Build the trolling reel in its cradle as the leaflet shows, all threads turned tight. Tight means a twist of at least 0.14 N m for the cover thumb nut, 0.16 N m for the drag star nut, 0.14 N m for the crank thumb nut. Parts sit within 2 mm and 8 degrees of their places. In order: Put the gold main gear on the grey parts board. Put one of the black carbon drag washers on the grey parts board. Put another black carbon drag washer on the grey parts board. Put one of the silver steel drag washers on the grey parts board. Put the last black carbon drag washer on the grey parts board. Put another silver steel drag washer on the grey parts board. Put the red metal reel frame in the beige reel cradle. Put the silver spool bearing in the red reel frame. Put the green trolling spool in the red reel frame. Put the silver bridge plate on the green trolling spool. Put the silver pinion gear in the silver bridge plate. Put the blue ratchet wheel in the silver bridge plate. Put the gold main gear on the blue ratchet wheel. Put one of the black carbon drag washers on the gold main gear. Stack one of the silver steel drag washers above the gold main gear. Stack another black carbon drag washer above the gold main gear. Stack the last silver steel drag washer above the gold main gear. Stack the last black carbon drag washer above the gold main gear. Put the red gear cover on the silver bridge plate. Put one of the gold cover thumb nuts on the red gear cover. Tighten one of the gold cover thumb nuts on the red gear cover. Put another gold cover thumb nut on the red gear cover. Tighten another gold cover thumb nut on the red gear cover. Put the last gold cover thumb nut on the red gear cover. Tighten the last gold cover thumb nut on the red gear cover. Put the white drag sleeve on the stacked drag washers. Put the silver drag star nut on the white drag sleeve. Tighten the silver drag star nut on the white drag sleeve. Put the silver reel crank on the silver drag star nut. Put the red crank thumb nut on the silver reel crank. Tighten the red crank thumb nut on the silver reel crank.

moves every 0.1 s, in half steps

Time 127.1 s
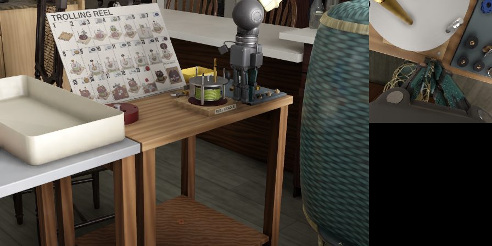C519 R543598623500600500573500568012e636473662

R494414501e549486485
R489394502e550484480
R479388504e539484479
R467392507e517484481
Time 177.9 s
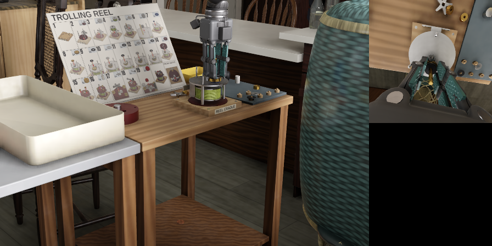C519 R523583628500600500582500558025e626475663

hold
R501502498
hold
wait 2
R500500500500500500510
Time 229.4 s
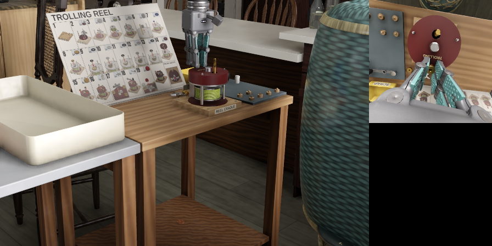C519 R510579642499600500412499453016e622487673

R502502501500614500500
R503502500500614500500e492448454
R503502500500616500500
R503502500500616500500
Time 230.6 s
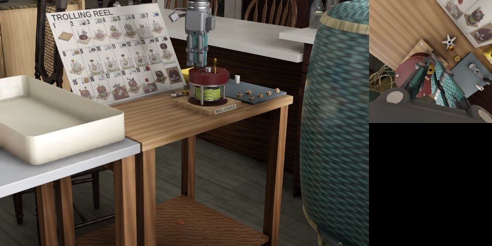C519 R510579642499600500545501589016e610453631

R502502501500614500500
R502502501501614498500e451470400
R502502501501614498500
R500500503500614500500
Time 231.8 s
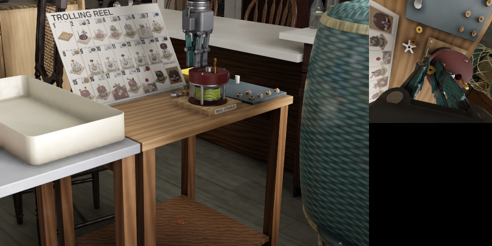C519 R510579641500600500571500429016e585446584

R500500500500500500500
hold
hold
hold
R500500500500500500500
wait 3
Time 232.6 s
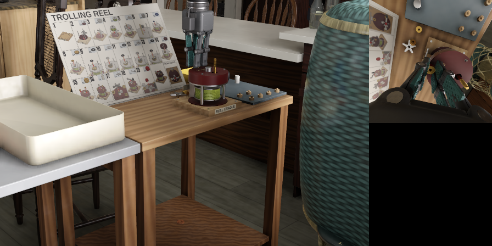C519 R510579641500600500570500429016e585446583

R502500501501464498511
R502500504501428498500
R500500503500406500500
R500500500500394500500e557500596
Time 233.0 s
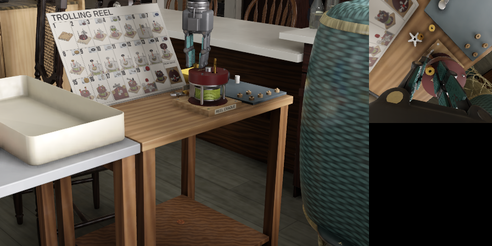C519 R510579642500600500597500475027e591445594

R500500497501386498500
R501500498501386498500
R501500498500386500500
R501498498500386500500e552526607
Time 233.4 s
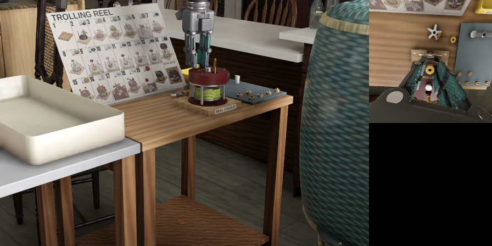C519 R510579642499600500582500557027e602448614

R500500500501386498500
R500500500501386498500
R498500499500386497500e540548599
R500498500498384499500
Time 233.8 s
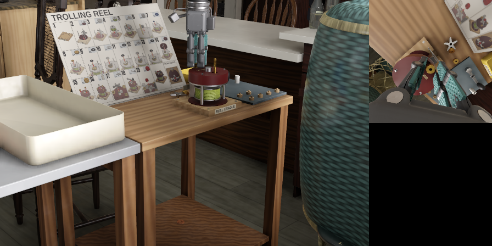C519 R510579642500600501512499599027e611456636

R502502501500386500500
R501502498500386500500
R498500496501386498500e523558578
R497500500501386498500
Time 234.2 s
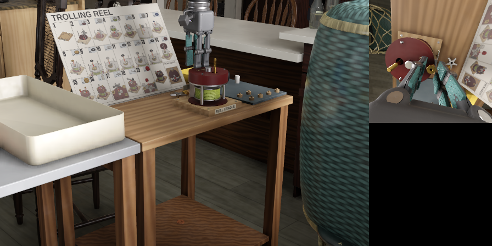C519 R510579642500600501433499574027e618467654

R499500502500386500500
R498498499500386500500e515558562
R500498497501386498500
R500502500501388498500
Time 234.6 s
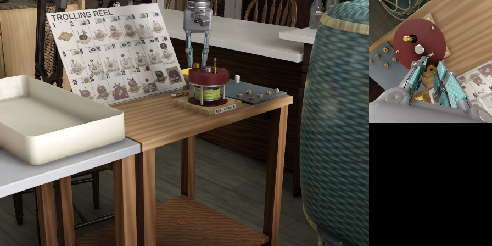C519 R510579642500600501400500499027e621479666

R498502499500398500500e506550542
R498500499500416500481
R500500500500450500500
R498500499500486500500
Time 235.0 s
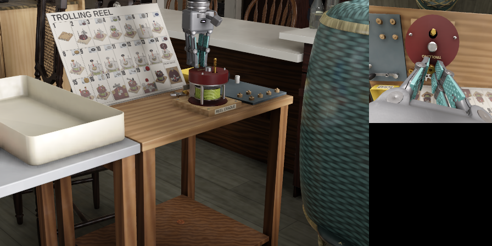C519 R510579642499600500413499450016e622487673

R500500500500530500500
R502498501500568500500e499472479
R502498501500594500500
R502498501500610500500
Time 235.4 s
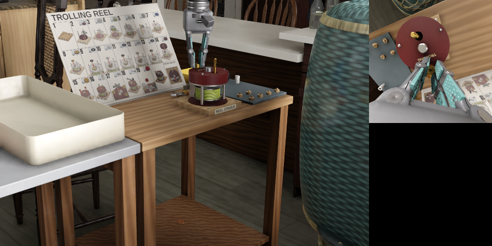C519 R510579642500600500400500500016e621482669

R502498501500616500500e492444448
R502498501500618500500
R502498501499618502500
R503498500500622500500e485440431
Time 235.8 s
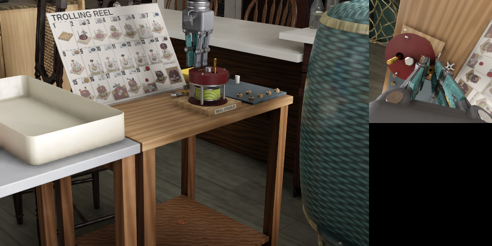C519 R510579642499600500434500575016e619471657

R503498500500622500500
R503498502500622500500
R502498501500624500500e469440409
R502500501500624500500
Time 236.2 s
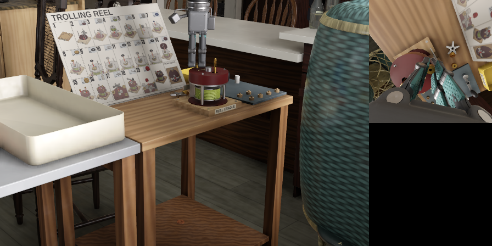C519 R510579642499600500517500599016e614459641

R502498501500622500500
R502498501500622500500e458456397
R502498501500624500500
R502498501500622500500
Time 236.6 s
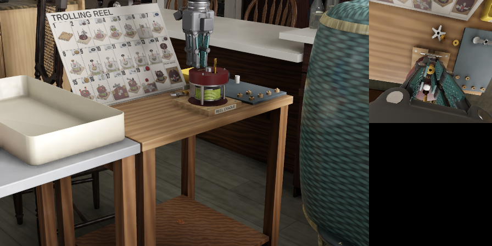C519 R510579641499600499587501549016e605449620

R502498501501622498500e445474390
R500498503501622498500
R500498503501622498500
R500498503501620498500
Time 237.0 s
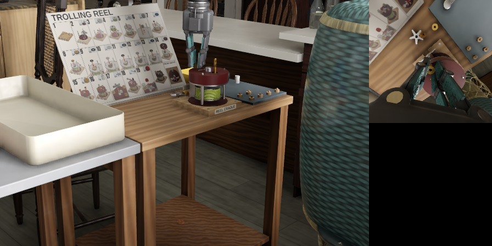C519 R510579641499600499593500463016e593445598

R502498504501620498500
R502498504500620500500e437512394
R502498504502612501500e447516414
R500498503503602500500e466512446
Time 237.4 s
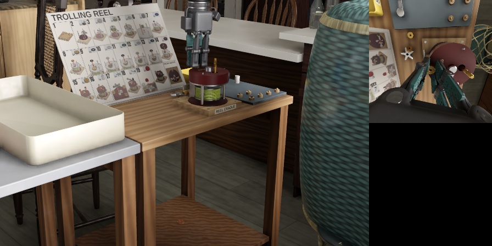C519 R510579641499600499535499406016e581447578

R501498506503594500500e491504483
R501498506502588501500e498502493
R501496506502576501500e494502488
R500498503503544500500
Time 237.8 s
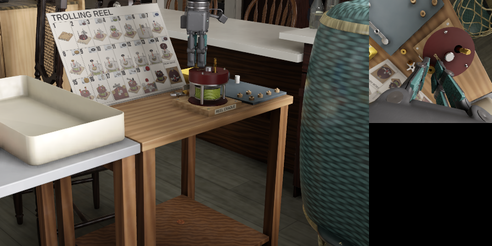C519 R510579642499600499477499403016e579448575

R500498503
hold
hold
R500500500500500500500
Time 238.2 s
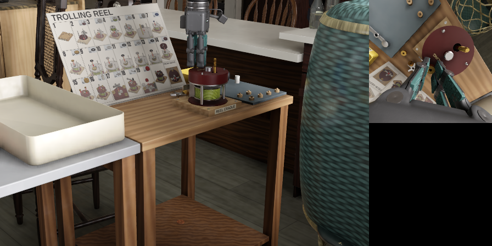C519 R510579641500600500475500403016e579448574

hold
hold
hold
hold
R500500500
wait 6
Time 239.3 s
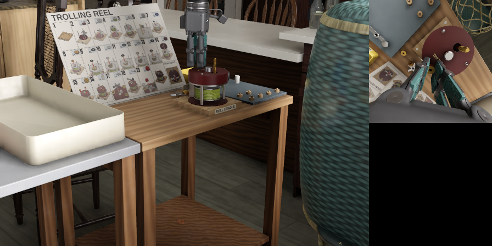C519 R510580641500600500475500403016e578448574

R500500500500494500511
R502498501500466500500
R502498504500434500500
R502498504500408500500e552484580
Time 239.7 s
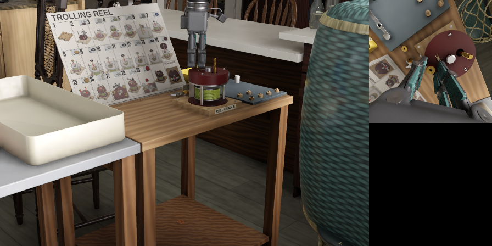C519 R510579642500600500499500400027e582447579

R500500500501392498500
R500500497501386498500e559494600
R500500497501384498500
R500500500500384500500
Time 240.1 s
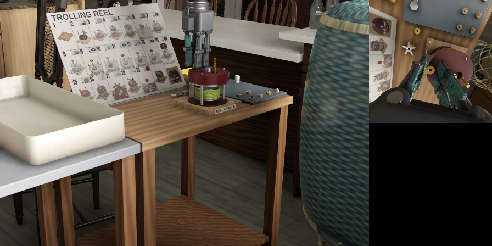C519 R510579642500600501573501432027e594445600

R500500500498384499500e554516604
R500500497500384497500e553522606
R500500500501386498500
R501500498500386500500e546534601
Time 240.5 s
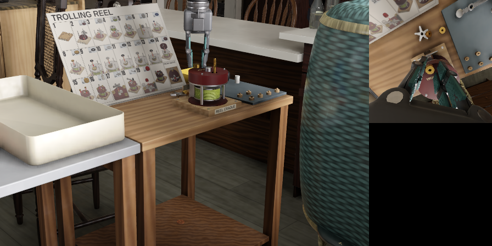C519 R510579642500600500599500511027e605450621

R500500497500384500500
R500502500500384500500e540546599
R500500500501384498500
R500500500501384498500e532554590
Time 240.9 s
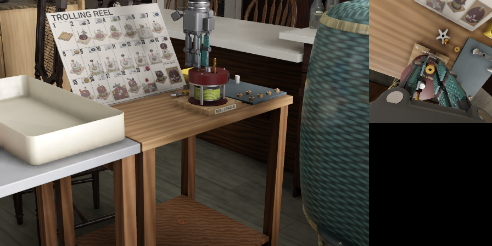C519 R510579642500600500556500583027e614459641

R501500498501384498500
R500502500500386500500e523560578
R498500499500386500500
R498500499501384498500e516562568
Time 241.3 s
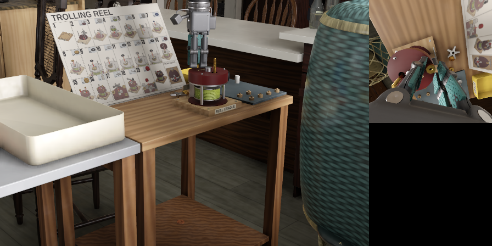C519 R510579642499600500475500597027e619471658

R500500500501384498500
R500502500501384498500
R498500499501384498500e508556549
R500500497500386500500
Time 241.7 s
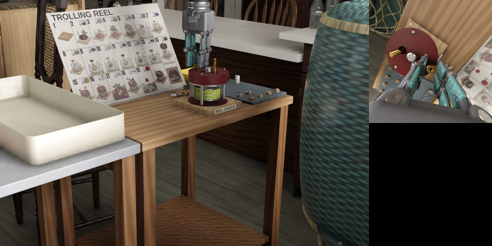C519 R510579642500600501410499544027e621483670

R500500500498390499500
R500500500501400498500e500542533
R497500498501414498481
R498502499500446500500
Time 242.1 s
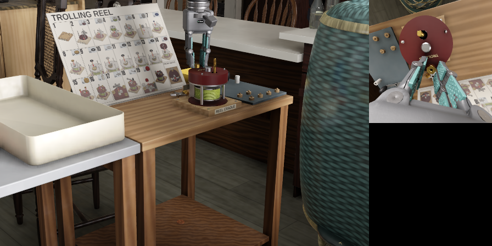C519 R510579642500600500404500472027e622492677

hold
R501500498500526500500
R502500501500564500500e501476483
R503498500500592500500
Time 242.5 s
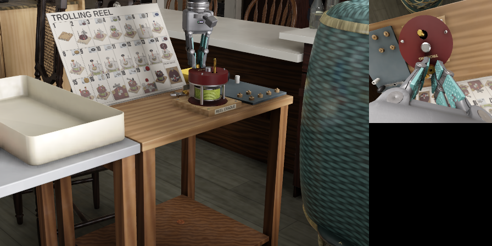C519 R510579642499600500401499483016e622491676

R503500500500608500500e498454466
R503500500500616500500
R503500500500618500500e494446455
R503500500500618500500
